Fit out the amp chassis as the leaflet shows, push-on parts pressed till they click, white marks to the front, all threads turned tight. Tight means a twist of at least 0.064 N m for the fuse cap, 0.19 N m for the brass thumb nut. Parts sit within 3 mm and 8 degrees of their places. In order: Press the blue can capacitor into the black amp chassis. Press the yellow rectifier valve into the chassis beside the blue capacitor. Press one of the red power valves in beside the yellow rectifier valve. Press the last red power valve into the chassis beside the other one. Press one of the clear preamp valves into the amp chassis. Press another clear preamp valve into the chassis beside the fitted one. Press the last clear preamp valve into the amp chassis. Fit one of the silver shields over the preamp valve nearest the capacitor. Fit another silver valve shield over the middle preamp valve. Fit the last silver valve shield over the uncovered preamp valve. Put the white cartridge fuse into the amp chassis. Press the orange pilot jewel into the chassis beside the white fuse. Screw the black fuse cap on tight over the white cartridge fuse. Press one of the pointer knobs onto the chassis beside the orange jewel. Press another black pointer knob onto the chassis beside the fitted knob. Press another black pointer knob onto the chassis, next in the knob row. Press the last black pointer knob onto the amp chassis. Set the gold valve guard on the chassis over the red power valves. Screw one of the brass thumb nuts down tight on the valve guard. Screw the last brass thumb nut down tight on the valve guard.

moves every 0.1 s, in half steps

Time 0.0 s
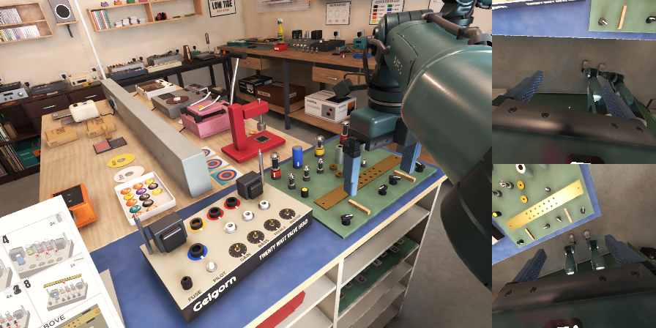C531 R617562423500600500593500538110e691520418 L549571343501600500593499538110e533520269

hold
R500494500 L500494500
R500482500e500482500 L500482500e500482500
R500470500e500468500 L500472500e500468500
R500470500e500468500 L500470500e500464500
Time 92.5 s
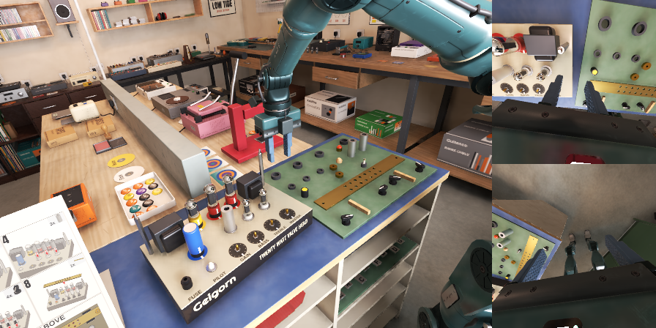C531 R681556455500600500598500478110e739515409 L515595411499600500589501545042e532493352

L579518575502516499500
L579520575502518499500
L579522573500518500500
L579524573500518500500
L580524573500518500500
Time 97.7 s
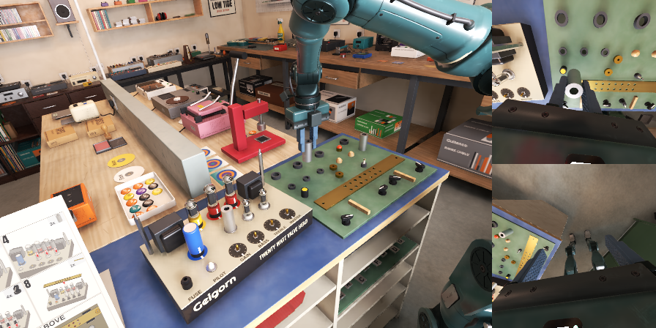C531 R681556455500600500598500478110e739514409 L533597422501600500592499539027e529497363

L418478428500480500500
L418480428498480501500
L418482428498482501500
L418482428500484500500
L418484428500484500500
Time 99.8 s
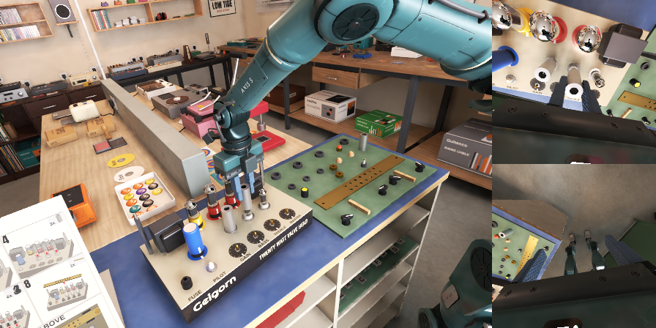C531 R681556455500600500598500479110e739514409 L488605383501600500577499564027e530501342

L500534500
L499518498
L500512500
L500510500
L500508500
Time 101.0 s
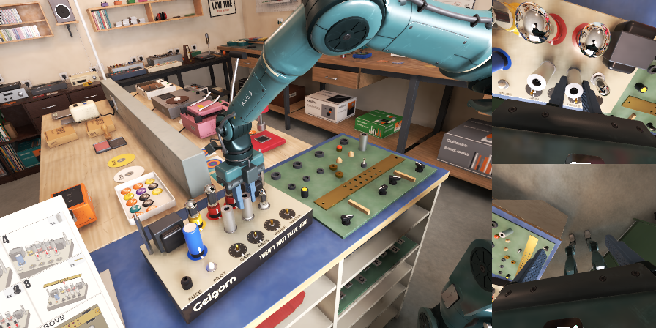C531 R681556455500600500598500478110e739514409 L488610383501600500577499564027e528504344

L500512500
L500512500
L500514500
L500520500
L500524500
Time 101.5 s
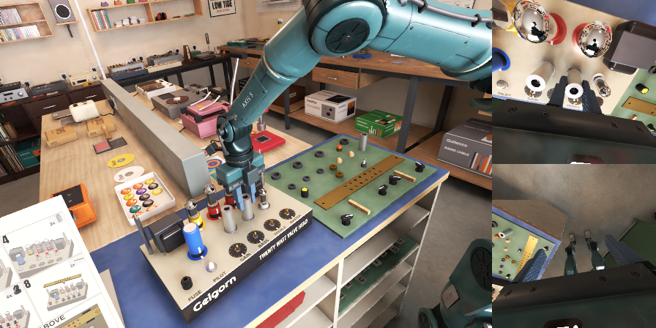C531 R681556455500600500598500478110e739514409 L488611383500600500577500564027e528505344

L496504502
L498502501
hold
hold
hold
hold
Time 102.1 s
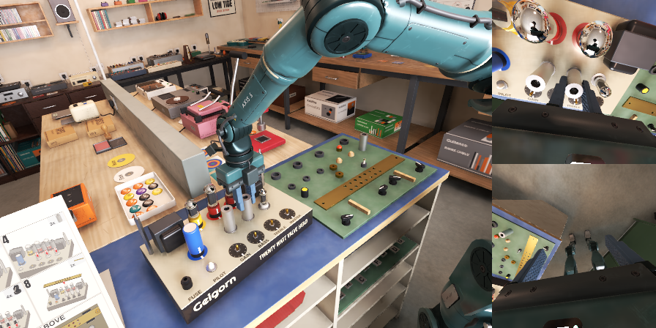C531 R681556455500600500598500478110e739514409 L488611383501600500577500564027e528505344

L500500500
L500498500
hold
hold
L500498500500500500510
L501498502500500500508
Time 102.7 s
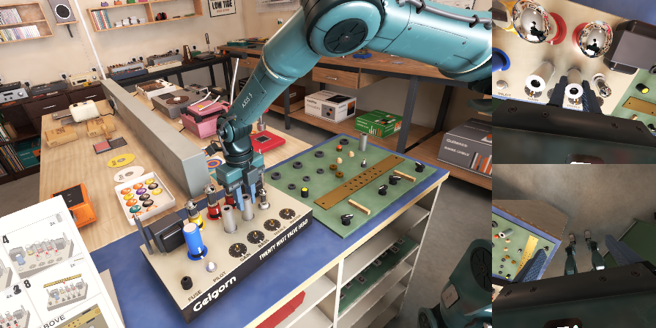C531 R681556455500600500598500478110e739514409 L488611383501600500577500564032e528505344

hold
L500502500
hold
hold
hold
hold
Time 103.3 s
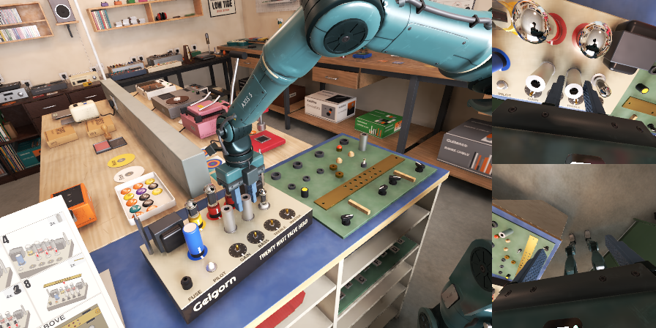C531 R681556455500600500598500478110e739514409 L488611383501600500577500564035e528505344

L502478499
L503452501
L505422502
L513408510500502500507
L537424532500508500500
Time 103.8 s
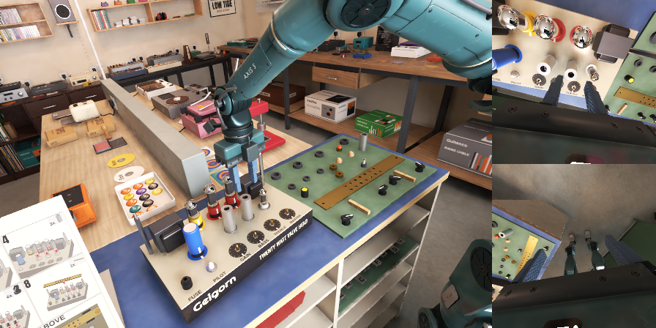C531 R681556455500600500598500478110e739514409 L490597384500600500577500564040e532498340

L564452554500516500500
L581478568500520500500
L584494571500522500500
L585506573500524500500
L585512573500524500500
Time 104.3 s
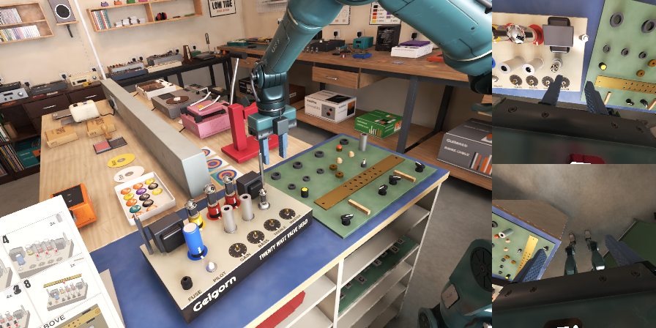C531 R681556455500600500598500478110e739514409 L509590401500600500587500549042e534491345

L585514573500526500500
L582516572500528500500
L584518571500532500500
L583518569500532500500
L584520571502532499500
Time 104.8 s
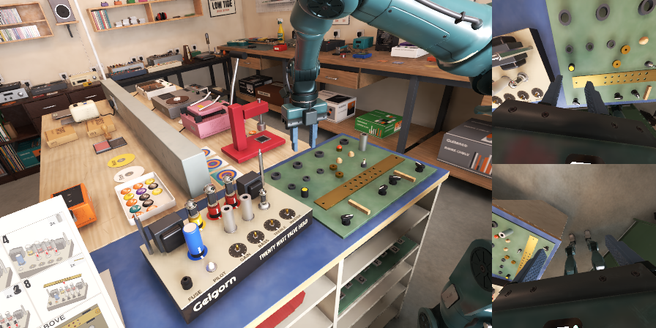C531 R681556455500600500598500478110e739514409 L534595421499600499598501522042e530495358

L585522573501532497500
L582522572500532500500
L581522570500532500500
L581524570500532500500
L582524572500532500500
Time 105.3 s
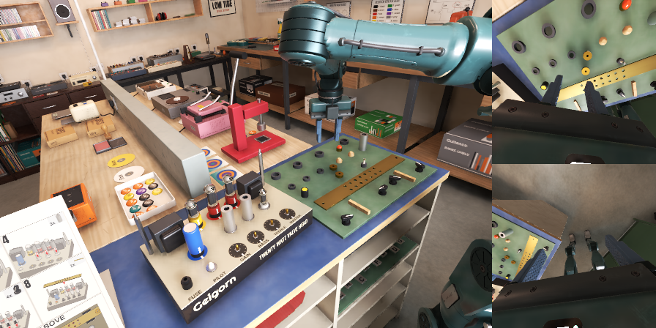C531 R681556455500600500598500478110e739514409 L556601440500600499600500492042e524515376

L581524570502530499500
L583524569502528499500
L583524569500526500500e543638577
L583524569500526500500
L584526571500524500500
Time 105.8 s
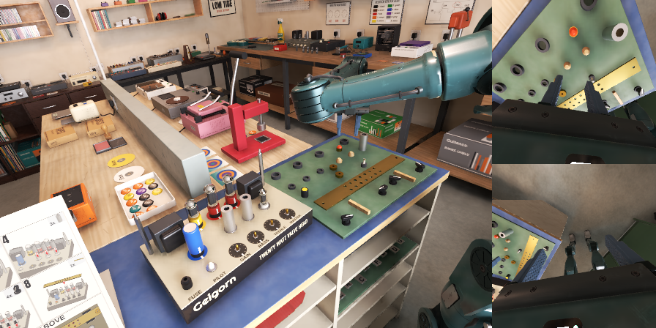C531 R681556455500600500598500478110e739514409 L578607458500600500594500467042e532550395

L583526569500522500500
L583526567500518500500
L576524563502516499500
L559522547
L537518532
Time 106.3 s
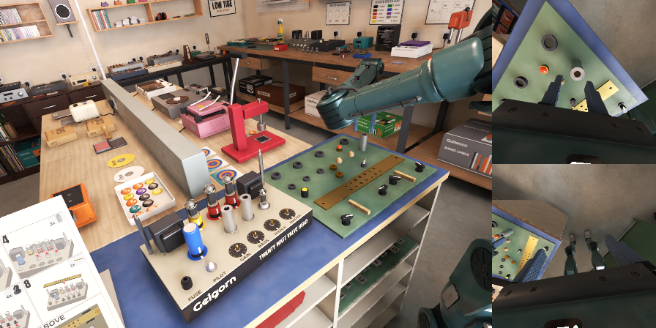C531 R681556455500600500598500478110e739514409 L596613474500600500589500455042e551564413

L518512516
hold
hold
hold
L499510498
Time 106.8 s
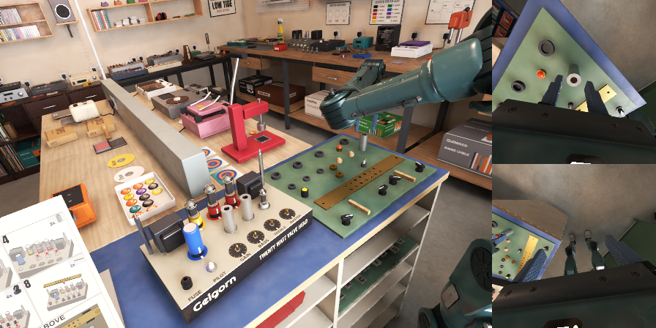C531 R681556455500600500598500479110e739514409 L598614475500600500589500455042e553565414

L499520498499500498500
L499532498
L500536500
L500534500
L500526500
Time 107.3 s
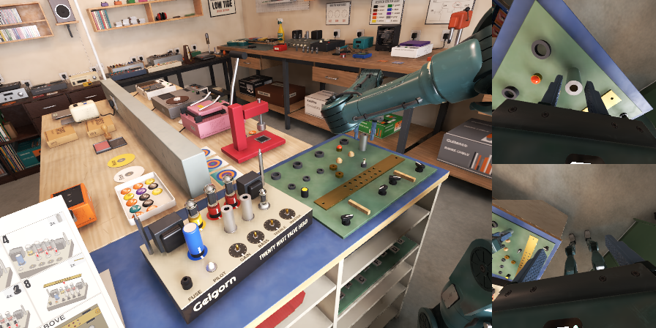C531 R681556455500600500598500478110e739514409 L598622475501600500589499455042e554568413

L498514501
hold
L500500500
L500500500500500500474
hold
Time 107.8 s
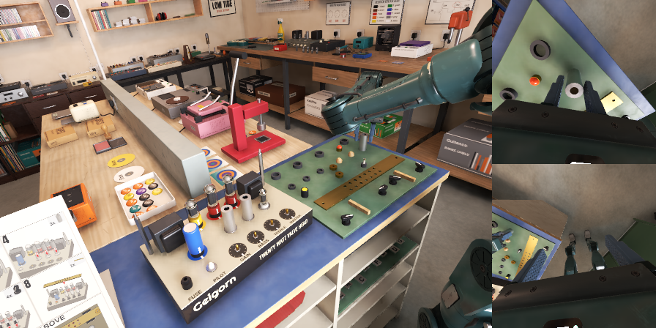C531 R681556455500600500598500478110e739514409 L597623475501600500589499455032e554568413

hold
hold
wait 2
L500488500
L500472500
L500452500
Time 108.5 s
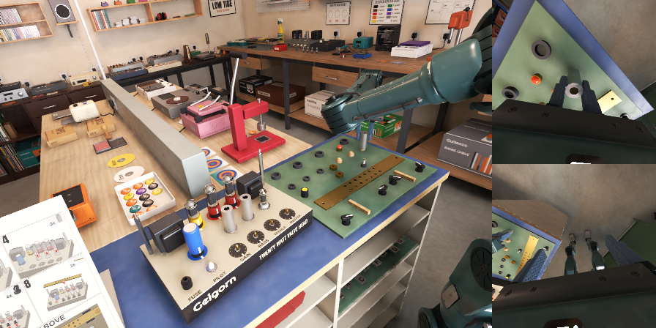C531 R681556455500600500598500478110e739514409 L598621475501600500589499455027e554567413

L494444496
L467448473500494500500
L435458449500488500500
L417470437500484500500
L415476436498480501500e424446432
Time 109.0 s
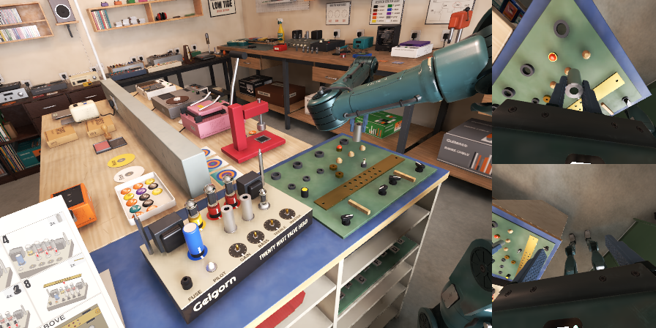C531 R681556455500600500598500479110e739514409 L586609466501600501593500462027e542560405

L415478436498474501500e427430429
L413478437500470500500
L415480436500470500500
L415478436500468500500
L415478436500466500500
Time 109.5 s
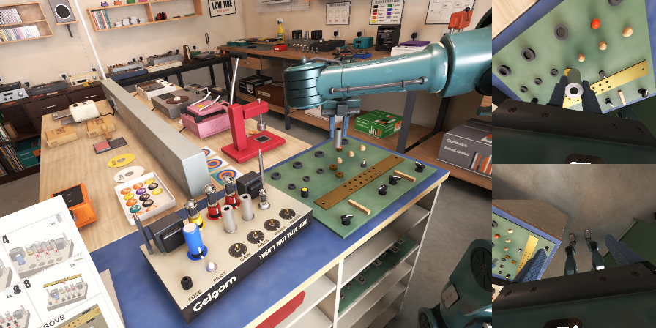C531 R681556455500600500598500479110e739514409 L563604449500600501599500488027e525535385

L414480434498466501500
L414480434499466498500
L414480434499464498500
L414480434500464500500
L413482432498464501500
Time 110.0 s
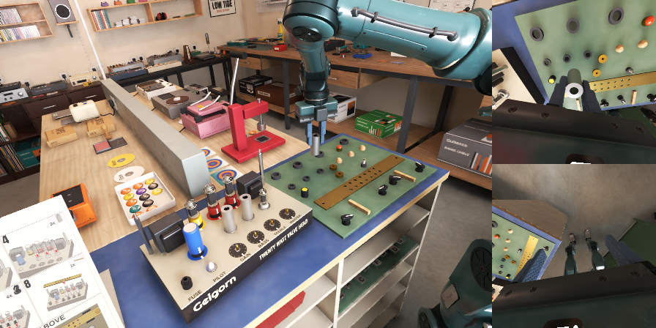C531 R681556455500600500598500478110e739514409 L541599432501600500598499520027e527502370

L417482431500466500500
L419482430500466500500
L417484426498468501500
L419486426498470501500
L421486425500472500500
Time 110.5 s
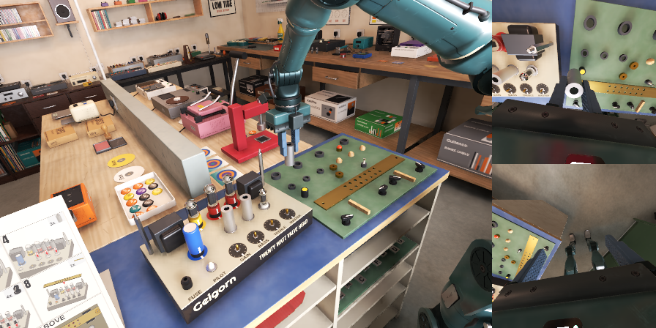C531 R681556455500600500598500478110e739514409 L519594413501600500587499549027e532492356

L424488423500474500500
L428494422498478501500
L436500425498482501500
L452508442
L470512460
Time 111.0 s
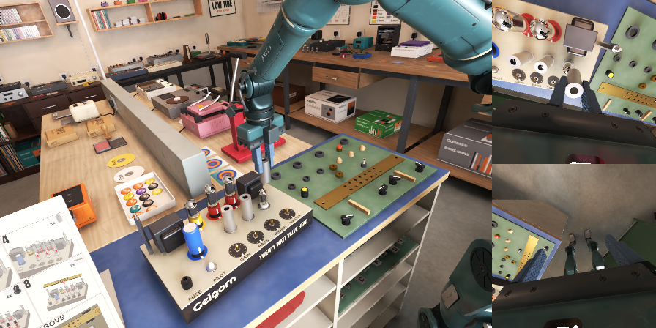C531 R681556455500600500598500478110e739514409 L501593394501600500577499564027e534491345

L488512481
hold
L501500502500498500500
hold
L500500500500500500500
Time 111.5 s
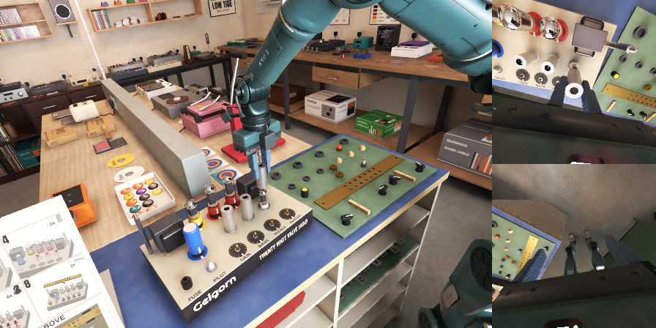C531 R681556455500600500598500478110e739514409 L500595392500600500577500564027e534492345

L500500500
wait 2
L500512500
L500526500
L500544500
L498556501
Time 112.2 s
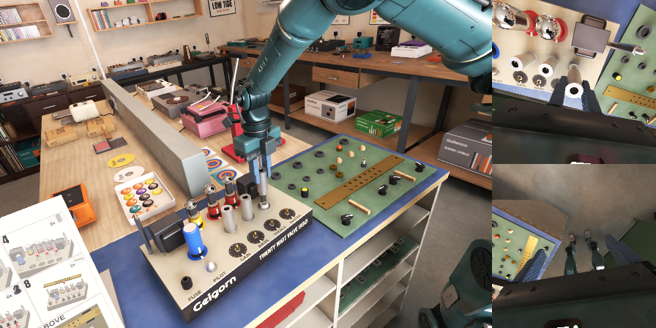C531 R681556455500600500598500479110e739514409 L500600392501600500577500564027e532494346

L498550501
L500534500
L502520499
L500512500
L499510498
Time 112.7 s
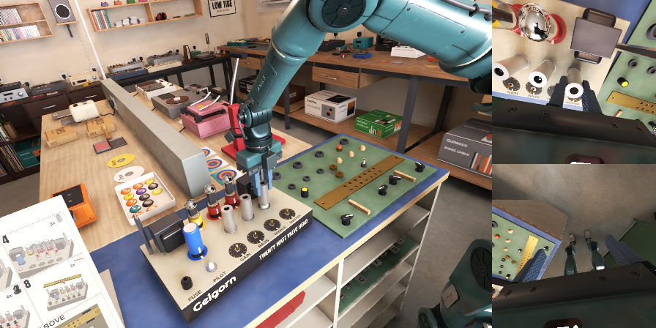C531 R681556455500600500598500478110e739514409 L500608392500600500577500564027e529499349

L500508500
L500506500
hold
L500502500
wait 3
L500502500
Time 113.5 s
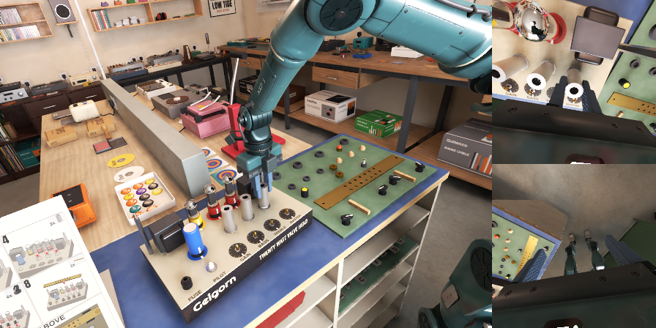C531 R681556455500600500598500478110e739514409 L500610392500600500577500564027e529499350

L500506500
L500510500
L498512501
L498514501500498500500
L498520501
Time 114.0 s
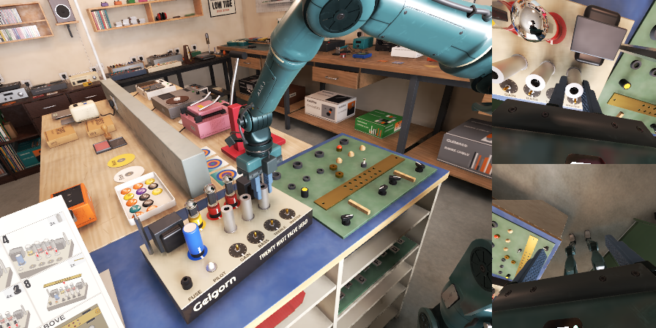C531 R681556455500600500598500478110e739514409 L500611392500600500577500564027e528500351

L498524501
L496504502
L498502501
hold
hold
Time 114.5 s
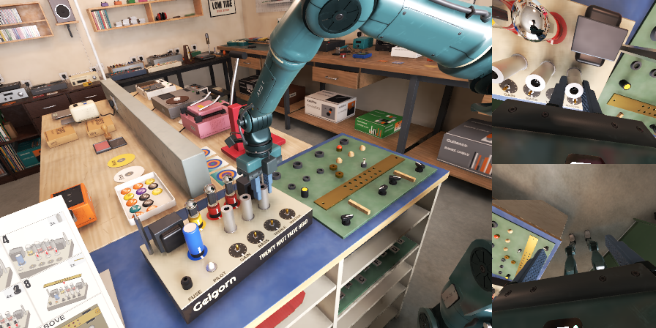C531 R681556455500600500598500479110e739514409 L500611392500600500576500565027e529500350

hold
hold
L500498500
hold
L500496500
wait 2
L500498500499500498510
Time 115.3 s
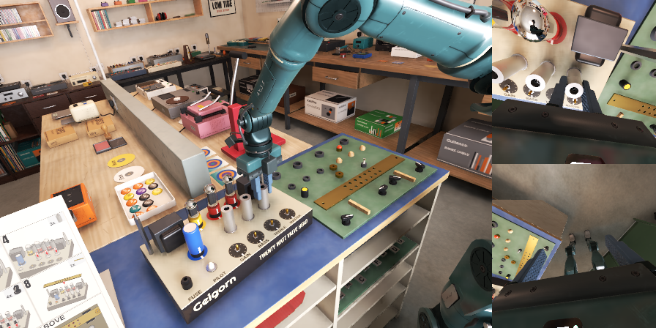C531 R681556455500600500598500478110e739514409 L500611392501600500576500564027e529500350

L500500500499500498508
hold
L500502500500500500500
hold
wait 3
L500478500
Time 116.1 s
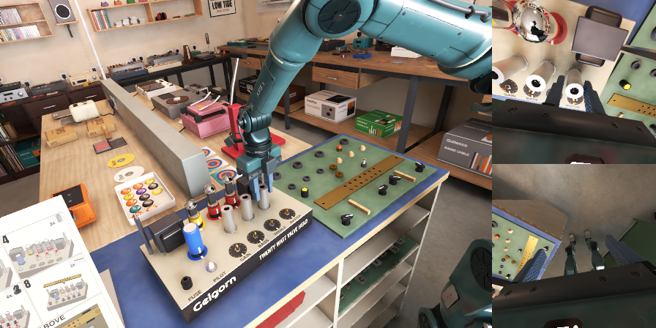C531 R681556455500600500598500478110e739514409 L500611392501600499576500565035e529500350

L501450502
L505424511
L513416525
L528440556500502500500
L542476584500502500485
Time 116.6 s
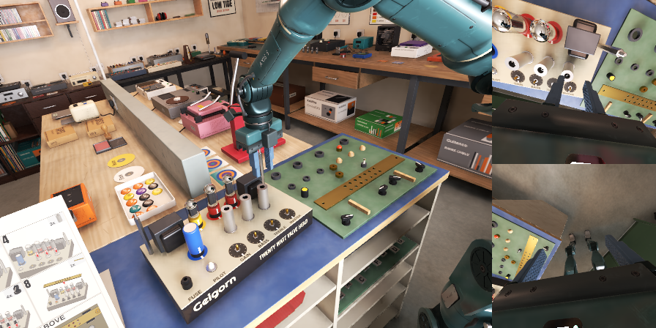C531 R681556455500600500598500478110e739514409 L502594398500600500577500564035e533493347

L558506597499504498500
L564516595500504500500
L569522588
L576526583500504500500
L582528576500504500500
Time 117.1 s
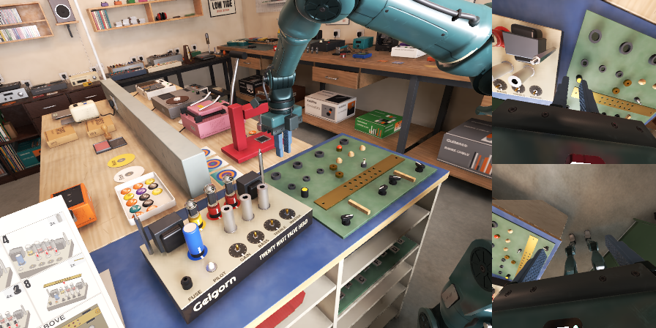C531 R681556455500600500598500478110e739514409 L519598421500600499579500562020e529498363

L585530573502504499500
L588532565502504499500
L592532559502504499500
L595534551501504502500
L597534546501504502500
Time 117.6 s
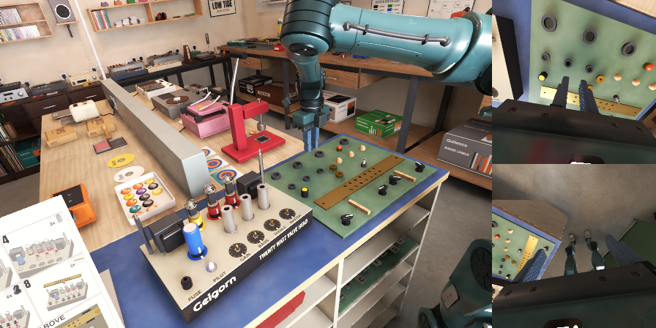C531 R681556455500600500598500478110e739514409 L543607438500600499581500559020e525513376

L600534541500504500500
L601534534502504499500
L604536526502504499500
L606534520
L605534512500502500500
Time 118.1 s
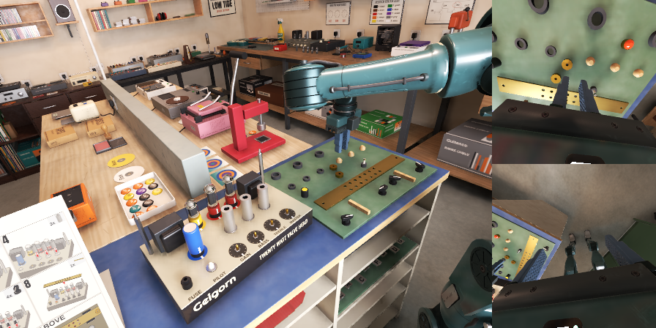C531 R681556455500600500598500479110e739514409 L570616446500600500583500556020e527543387

L599532504500502500500
L577528498
L551522498
L525514498
hold
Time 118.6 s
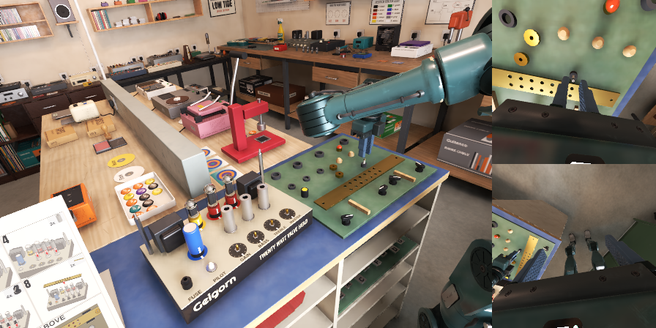C531 R681556455500600500598500478110e739514409 L588622447500600500583500555020e534559394

hold
hold
L500510496
L500520494499500498500
L498526496
L499524498
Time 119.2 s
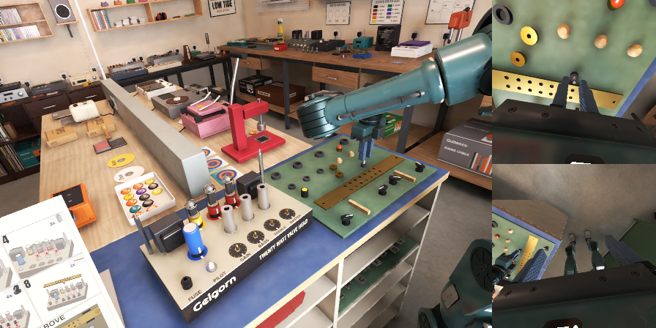C531 R681556455500600500598500479110e739514409 L588625446501600500583500555020e534560393

L500516500
hold
hold
L500498500500500500480
hold
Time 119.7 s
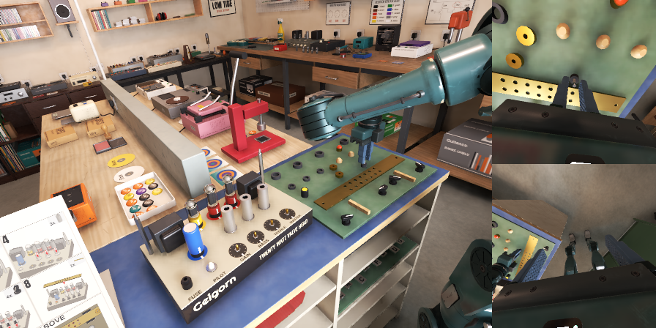C531 R681556455500600500598500478110e739514409 L588627446501600500583499555019e535561393

L500500500
hold
hold
hold
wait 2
L500488500e497488503
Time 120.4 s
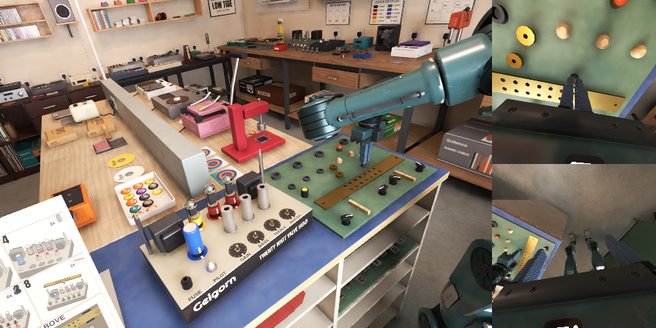C531 R681556455500600500598500478110e739514409 L588627446501600500583499555005e535561393

L499470498
L490444496
L477428486
L451432471
L426448453
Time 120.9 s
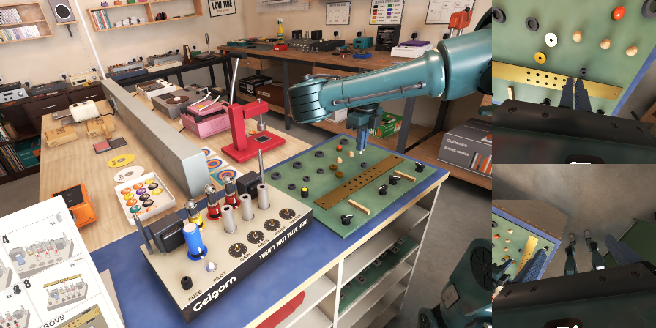C531 R681556455500600500598500478110e739514409 L581612441501600500583499555005e529549390

L413464443
L411472438
L412480435500498500500e505338444
L409484434e521362446
L409488432500498500500
